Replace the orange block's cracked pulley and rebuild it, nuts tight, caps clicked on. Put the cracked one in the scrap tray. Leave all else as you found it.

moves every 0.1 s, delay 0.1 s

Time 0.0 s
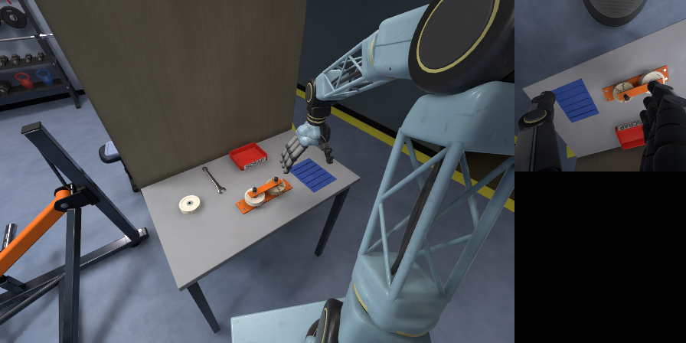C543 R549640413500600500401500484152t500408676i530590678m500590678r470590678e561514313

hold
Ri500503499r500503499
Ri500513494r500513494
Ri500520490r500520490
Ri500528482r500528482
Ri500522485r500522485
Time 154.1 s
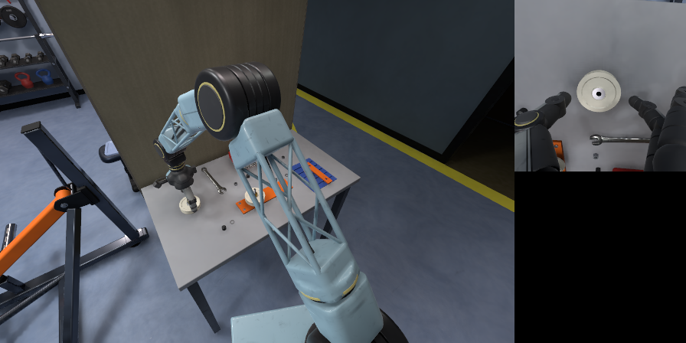C543 R425685403500600499443501582103t500436676i530624658m500562678r470624657e493545341

R500519499
R500512500
R501504500
hold
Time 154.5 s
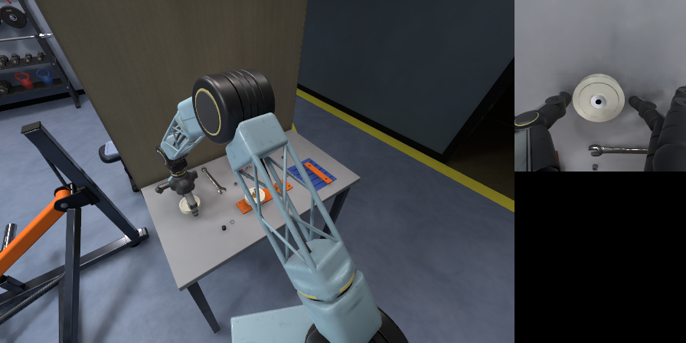C543 R425691403500600500443501582103t500436676i530624658m500562678r470624657e491548343

Rt500503500m500497500
Rt500506500m500494500
hold
Rm500494500
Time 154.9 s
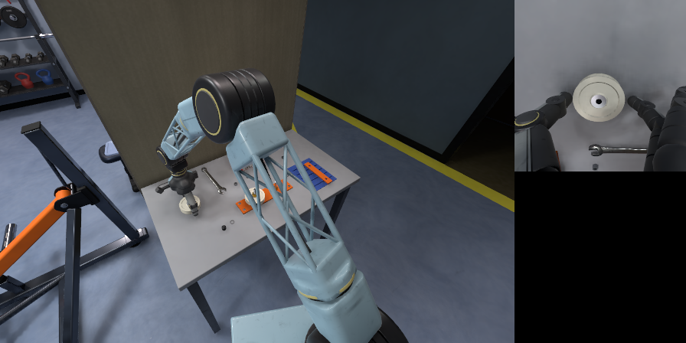C543 R425691402500600500443500582097t500439676i530624658m500559678r470624657e491548343

Rm500494500
Rm500494500
Rt500502500m500494501
Rt500503500m500495501
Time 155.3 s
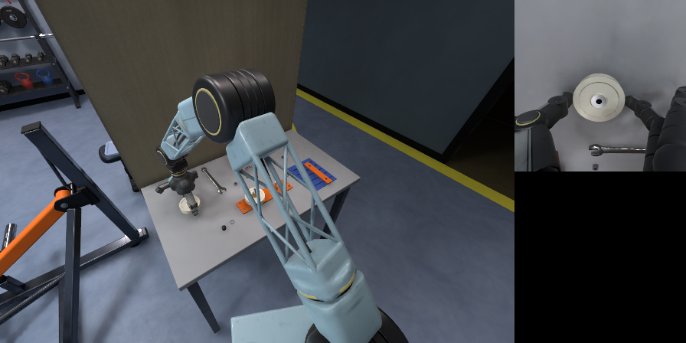C543 R425691402500600500443500582089t500441676i530624658m500553678r470624657e491548343

Rt500504500m500500501
Rt500506500i500499501m500489499r500498502
Rt500514499i500496504m500477496r500495505
Rt500520498i500492507m500467493r500493506
Ri500491507m500469494r500492507
Rt500522498i500492506m500467494r500492506
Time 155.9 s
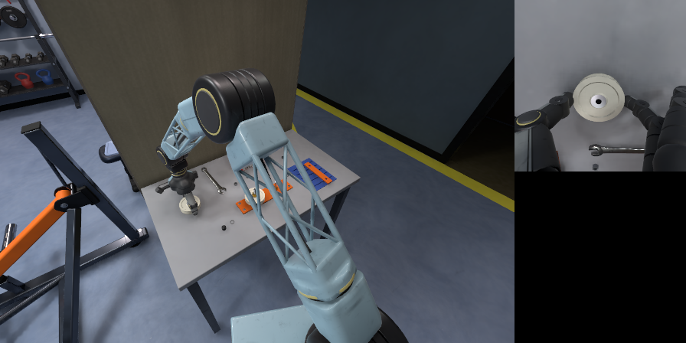C543 R425691402500600500443500582083t500443676i530621661m500549678r470620661e491548343

Ri500492506r500492506
Ri500492505r500493505
Ri500492505m500467493
R500498500
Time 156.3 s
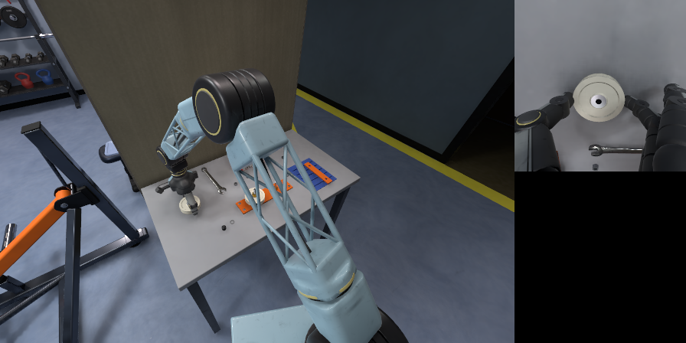C543 R425691402500600500443500582082t500443676i530611668m500549678r470608670e491548343

R500491500i500494504r500501499
R502482500i500494503
R512474502
R524471503
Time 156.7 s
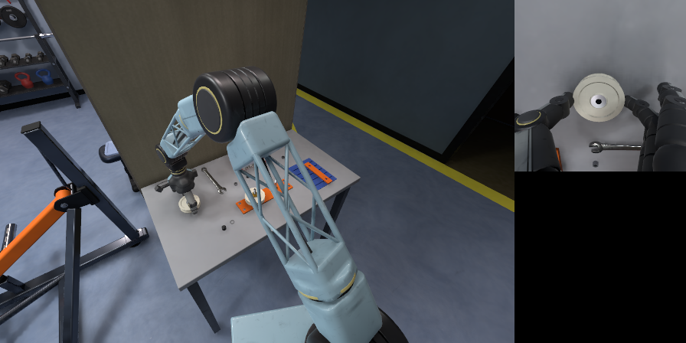C543 R426688402500600500443500582082t500443676i530603673m500549678r470604673e492546342

R541475505i500497501
R552480506i500496502
R559484506
R559484506i500496501
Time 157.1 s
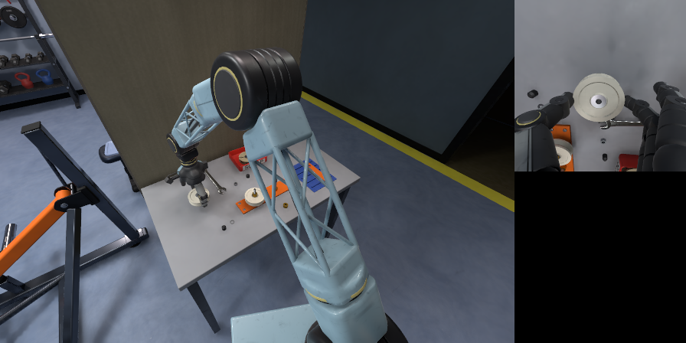C543 R440678404500600500443500582082t500443676i530598675m500549678r470603673e503537339

R559484506
R558484507
R559485507
R559485506
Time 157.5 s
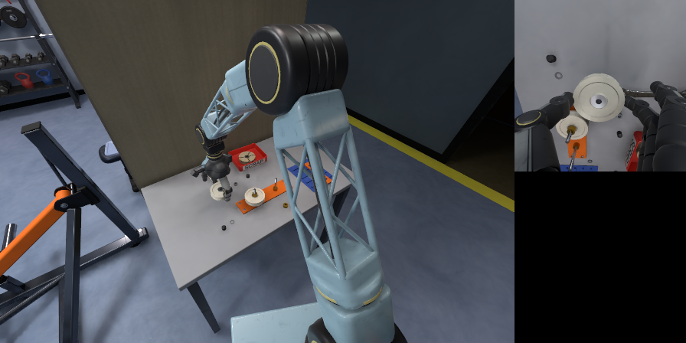C543 R464672407500600500443500582082t500443676i530594676m500549678r470603673e517529335

R559484506
R557485506
R547487505
R534491504
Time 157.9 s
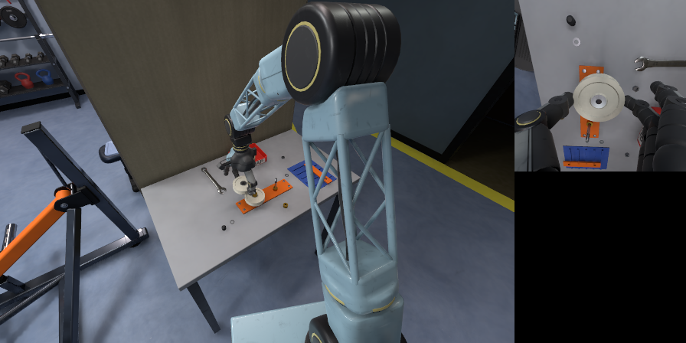C543 R488666410500600500443500582082t500443676i530594676m500549678r470603673e529524330

R520494503
R511497502
R505498500
R502499500
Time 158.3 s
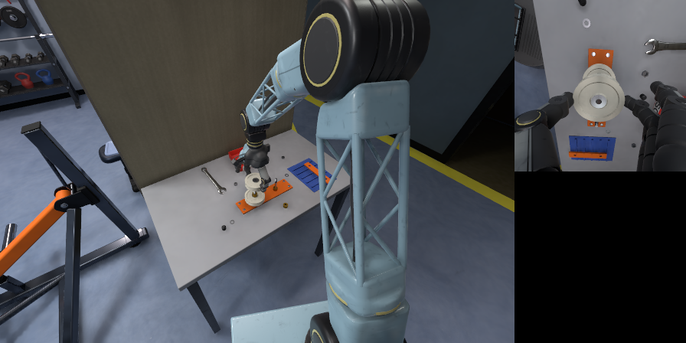C543 R499663411500600500443500582082t500443676i530594676m500549678r470603673e534522328

hold
hold
hold
hold
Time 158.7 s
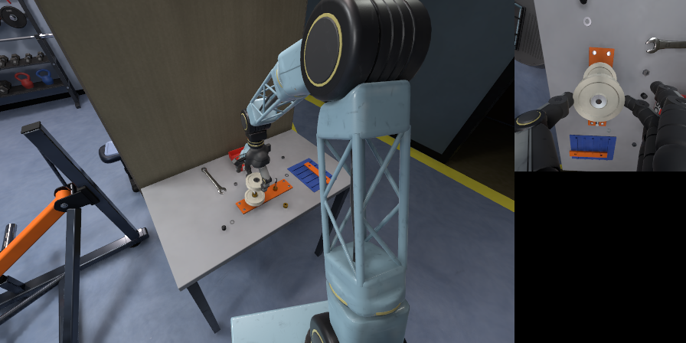C543 R499663411500600500443500582082t500443676i530594676m500549678r470603673e534522328

hold
hold
hold
R500500499
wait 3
R510501507
R520502513
R527504518
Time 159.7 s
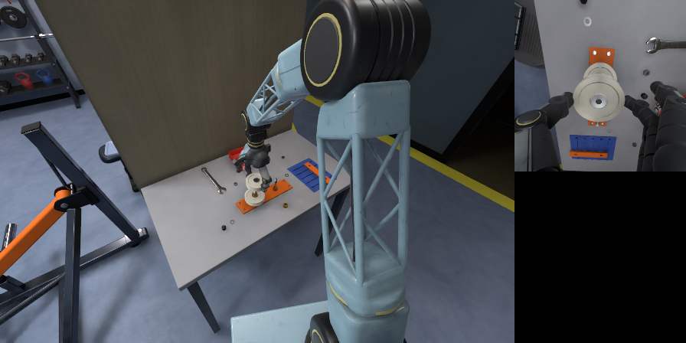C543 R499663411500600500443500582082t500443676i530594676m500549678r470603673e534522329

R527504518
R527504518
R527504518
R527504519
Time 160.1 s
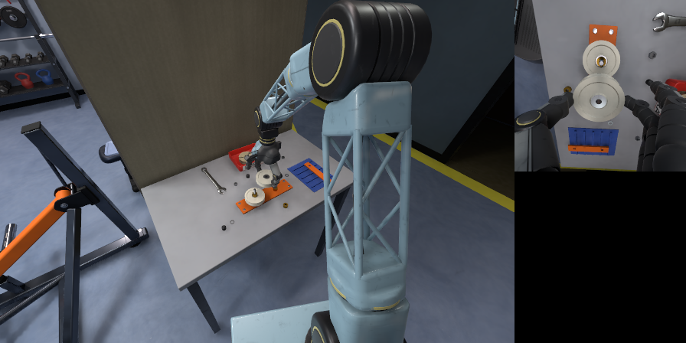C543 R511665420500600499443501582082t500443676i530594676m500549678r470603673e538524334

R525506517
R517509511
R507511504
R501512500
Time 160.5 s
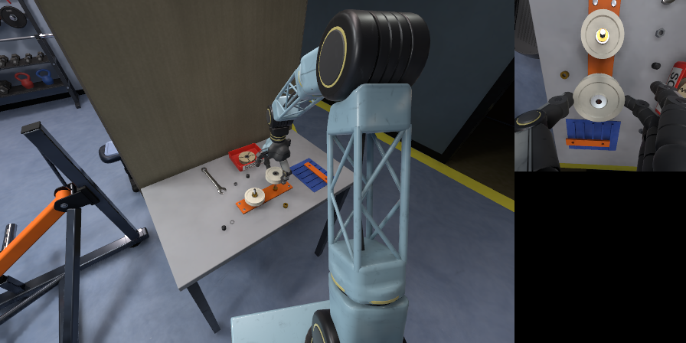C543 R521668426500600499443501582082t500443676i530594676m500549678r470603673e542527338

R500510500
hold
hold
hold
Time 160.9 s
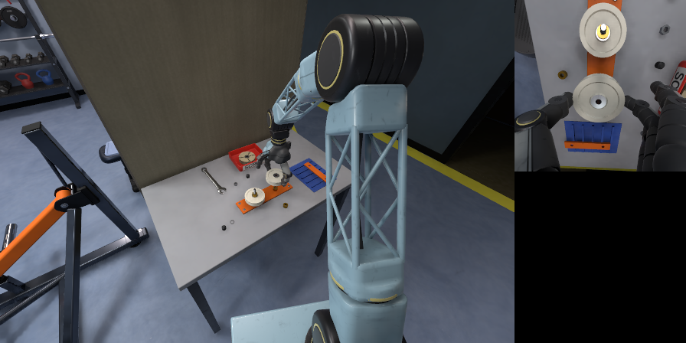C543 R521671427500600500443500582082t500443676i530594676m500549678r470603673e541528340

R501500500
R501495500
R501489500
R503483502
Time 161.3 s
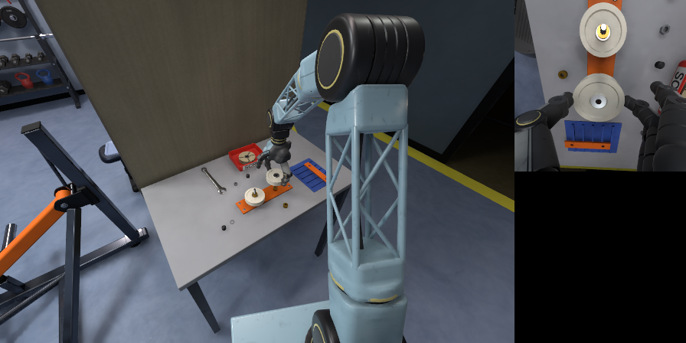C543 R521670426500600500443501582082t500443676i530594676m500549678r470603673e542528340

R514483510
R525486517
R527492519
R521496513
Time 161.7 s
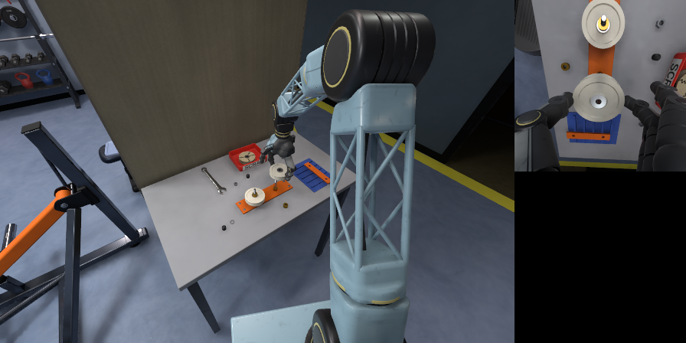C543 R526664430500600500443500582082t500443676i530594676m500549678r470603673e544527338

R512498508
R507499504
R503499502
hold
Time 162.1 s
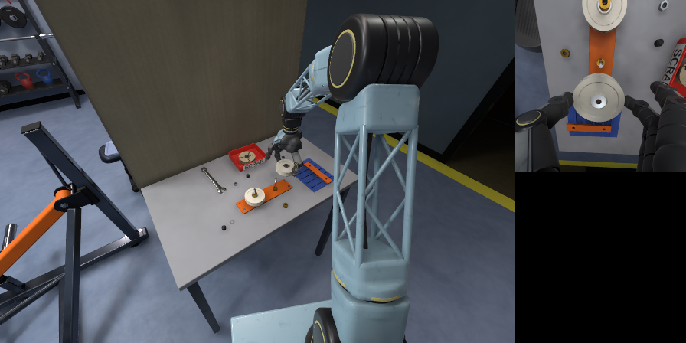C543 R532663434500600500443500582082t500443676i530594676m500549678r470603673e547529341

hold
hold
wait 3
R491502494
R481505487
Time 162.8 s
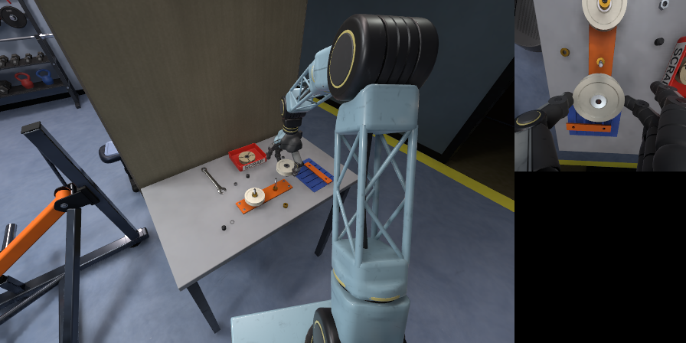C543 R533663434500600500443500582082t500443676i530594676m500549678r470603673e547529341

R474507483
R475508483
R482511488
R490513493
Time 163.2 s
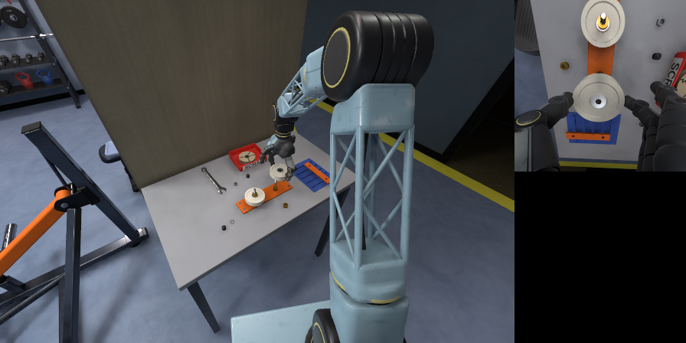C543 R524666429500600500443500582082t500443676i530594676m500549678r470603673e543527339

R496509497
hold
R500499500
hold
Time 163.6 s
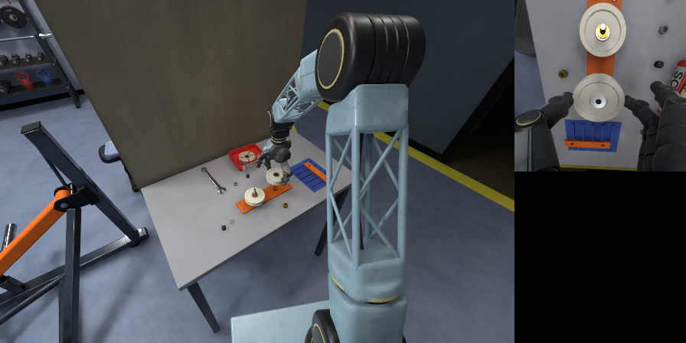C543 R521670427500600500443500582082t500443676i530594676m500549678r470603673e541528339

hold
hold
R501501499
R501503499
R501505499
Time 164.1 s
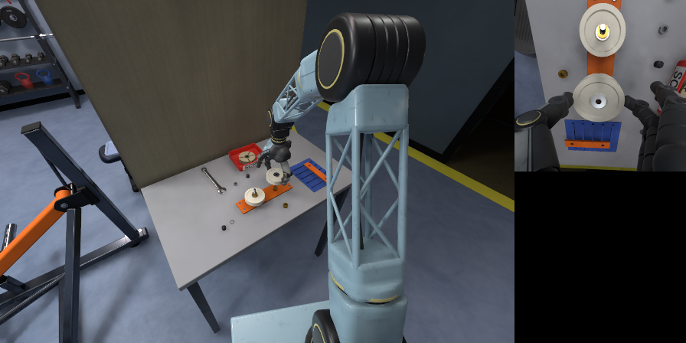C543 R521670427500600500443500582082t500443676i530594676m500549678r470603673e542528340

R500505500
hold
hold
hold
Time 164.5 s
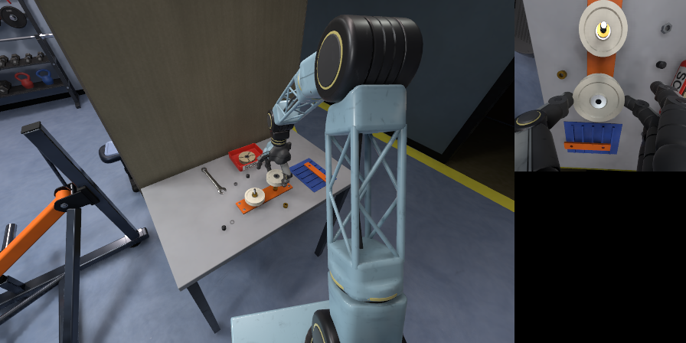C543 R521672427500600500443500582082t500443676i530594676m500549678r470603673e541529341

R500506500
R500512500
R500515500
R500512500
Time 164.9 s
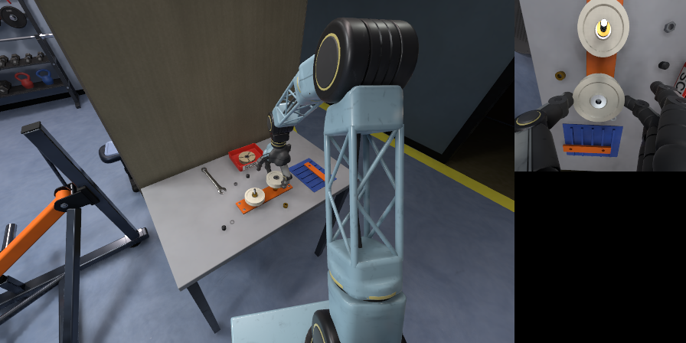C543 R521675427500600500443501582082t500443676i530594676m500549678r470603673e541530342

R500507499
hold
hold
hold
R500507500
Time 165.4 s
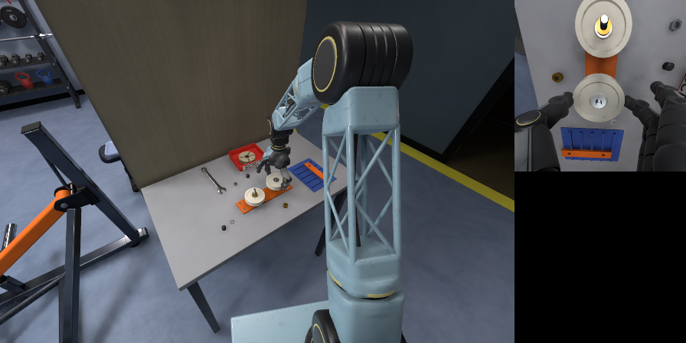C543 R521678427500600500443500582082t500443676i530594676m500549678r470603673e541531344

R500516500
R500521500
R500519499
R500510499
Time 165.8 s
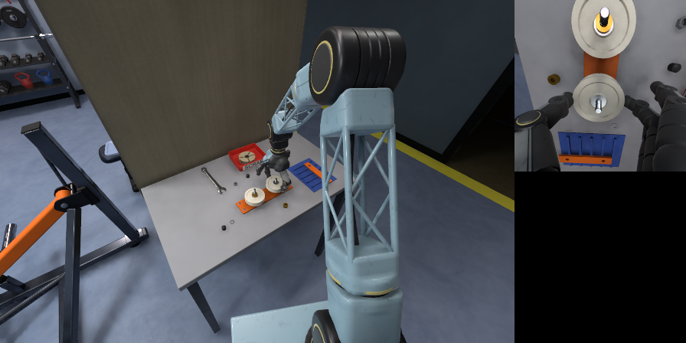C543 R521682427500600500443500582082t500443676i530594676m500549678r470603673e541534347

hold
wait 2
R500500499t500511499m500483498r500503498
Rt500499500m500499500r500501500
Rm500501500
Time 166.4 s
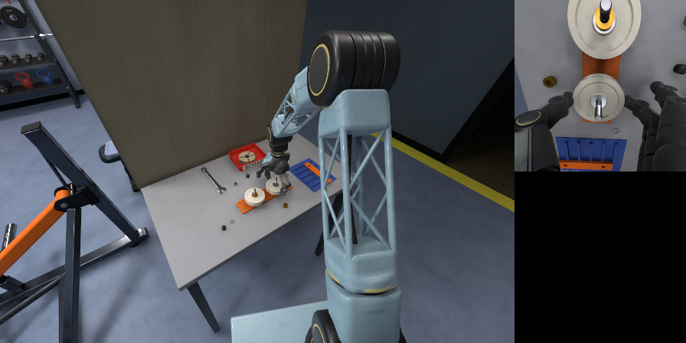C543 R521686427500600500443500582083t500443676i530594676m500549678r470603674e540535348

Rt500499500
R500500500t500499500
Rt500498500i500502499m500501500
Rt500494500i500506498m500505500r500503498
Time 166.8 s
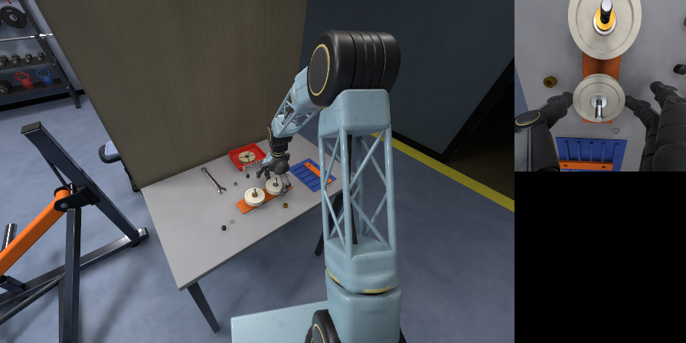C543 R521686427500600500443500582087t500441676i530594676m500551678r470603673e540535348

Rt500487500i500518491m500513500r500512492
Rt500489500i500518490m500513500r500516488
Rt500493500i500516490m500508500r500515488
Rt500498500i500515489r500510492
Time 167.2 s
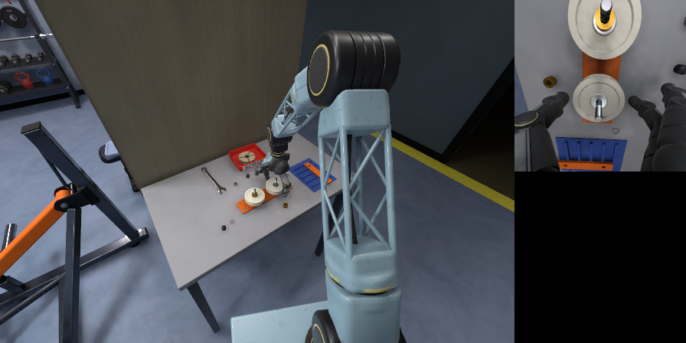C543 R521686427500600500443500582109t500431676i530610668m500563678r470615665e540535348

Rt500501500
Rt500502500i500508494r500507494
Rt500502500r500505496
Rt500502500r500504496
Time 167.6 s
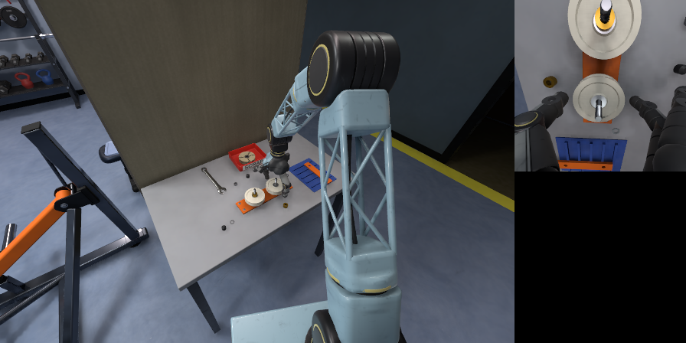C543 R521686427500600500443500582110t500431676i530624658m500564678r470621660e540535348

Rt500503500i500501499r500503497
Rt500502500
R500494500
R500484500
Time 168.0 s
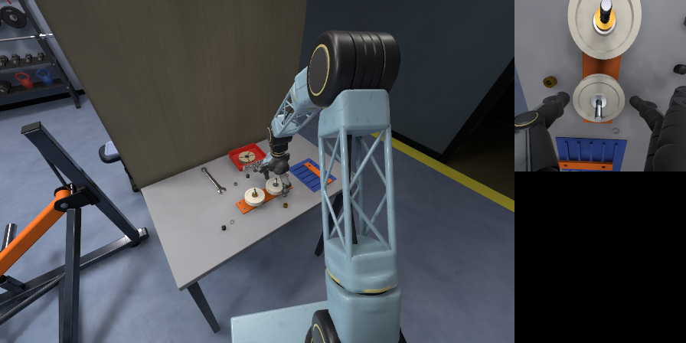C543 R521686427500600500443500582108t500433676i530623659m500564678r470624657e540535348

R500475500
R500471500
R500471500t500503500m500496500
R500471501t500507500m500493500
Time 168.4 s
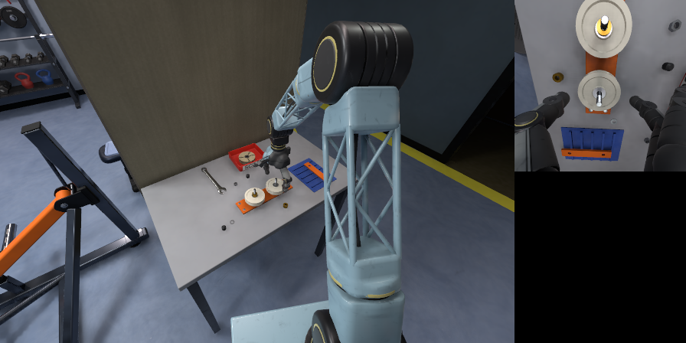C543 R521678427500600500443500582108t500433676i530623659m500564678r470624657e541531344

R502471497500507500500t500510500m500490500
R505473491500517500500t500510500m500489500
R508484484500528500500t500508500m500488500
R509500480500536500500t500506500m500488494
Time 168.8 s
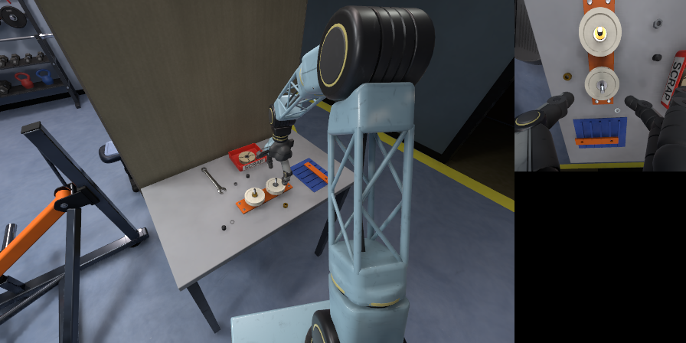C543 R522665424500600500457500590087t500442676i530623659m500553678r470624657e541526336

R510515478499540500500t500506500m500488489
R510520477500541500500t500506500m500489485
R511521477500541500500t500509495m500490487
R510521476500541500500t500510490m500490492
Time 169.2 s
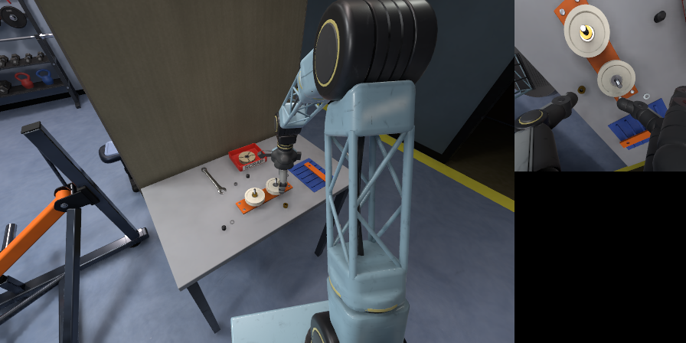C543 R527671415500600500512500599065t500449676i530623659m500537665r470624657e538523331

R510522477500541500500t500512485m500490497
R511523477500541499500t500511485m500497499
R509525480500535499500t500510490m500496500
R506526487500524500500t500507495
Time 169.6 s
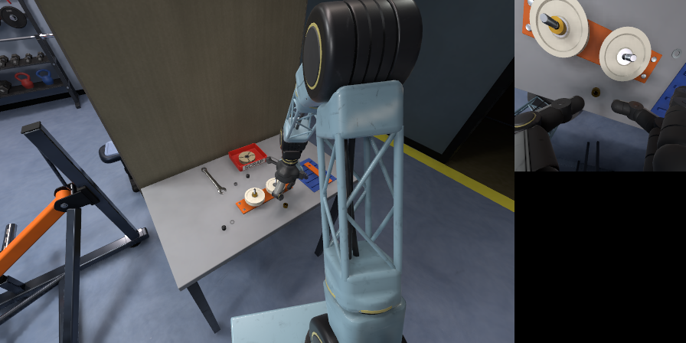C543 R531680406500600500565500576041t500464660i530623659m500528660r470624657e533523331

R504522493500513500500t500505499
Rt500505501
Rt500494504i500501499m500497499
Rt500503501i500502498m500499500
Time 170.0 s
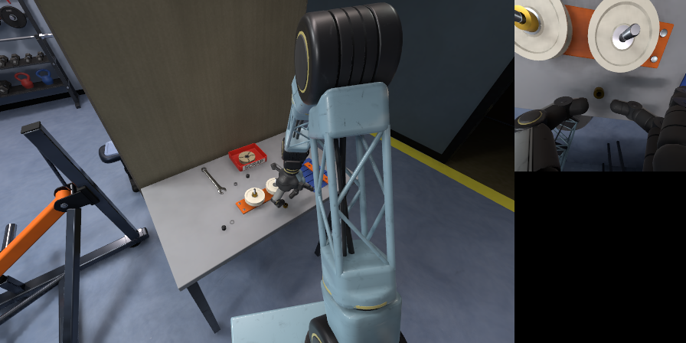C543 R532687403500600500577500563033t500470657i530623659m500526660r470624657e531526334

hold
hold
R500500500i500503497
hold
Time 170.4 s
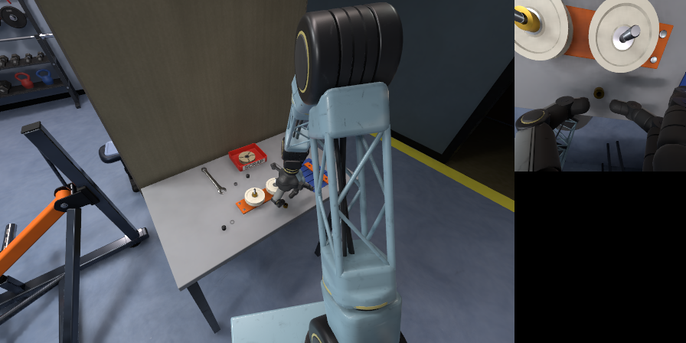C543 R532687403500600500577500564030t500472658i530622659m500525660r470624657e531525334

hold
R499508500
R499516500
R499520500
R500517499
